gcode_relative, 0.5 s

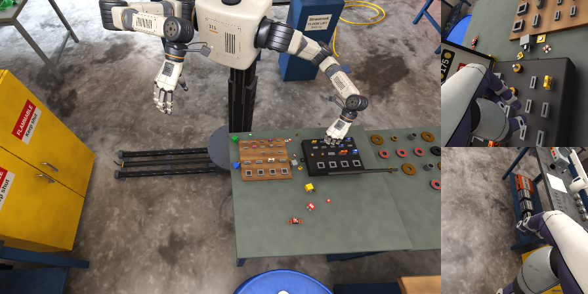R 520 19 1380, 0 0 -100, 100 0 0, 96, tips 15 -12 123, 21 106 124, 4 106 125, -13 107 122, -28 104 102. L 150 592 978, -1 11 -99, -94 33 4, 1, tips 15 -35 124, 16 -58 125, 6 -44 74, -10 -40 66, -21 -39 59. Base. Camera 943 439 2019, -43 -26 -86, -46 89 -4

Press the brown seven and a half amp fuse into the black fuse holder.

T2 G91 G1 X48.2 Y-55.6 Z-4.0 A-3.1 B1.7 C-33.8 S2.3
